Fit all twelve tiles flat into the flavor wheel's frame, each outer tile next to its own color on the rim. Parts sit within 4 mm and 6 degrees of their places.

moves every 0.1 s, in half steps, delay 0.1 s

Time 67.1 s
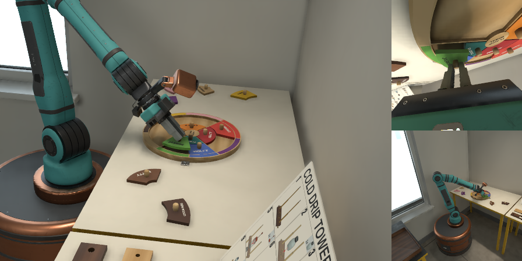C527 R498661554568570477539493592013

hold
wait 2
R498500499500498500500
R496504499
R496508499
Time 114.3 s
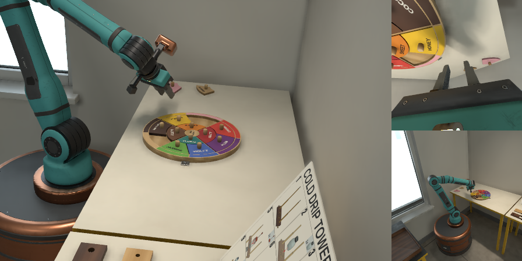C527 R484653622537577553418500557034

R500498654502466499500
R500500654502466499500
R502500654502464499500
R502502654502464501500
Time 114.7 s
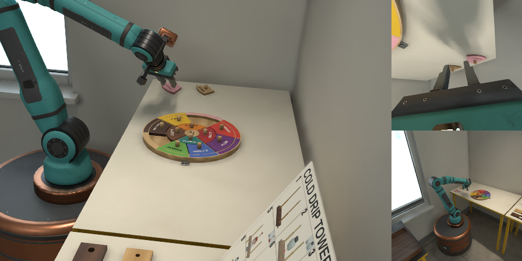C527 R484653643528577558410500544034

R500504648502466501500
R501508635502470501500
R500512618502474501500
R500518598502478501500
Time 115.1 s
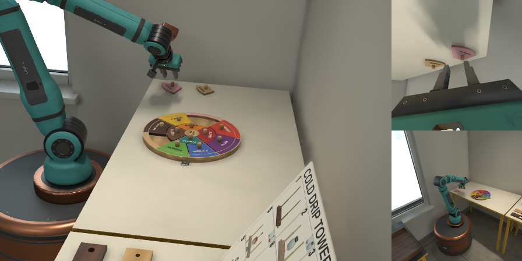C527 R485654668516577562403500525034

R499522577502482501500
R500522552
R499522533
R498516516501496498500
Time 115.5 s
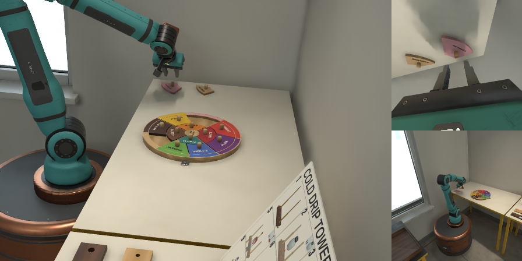C527 R485657677511577563402499518034

R498510508
hold
hold
hold
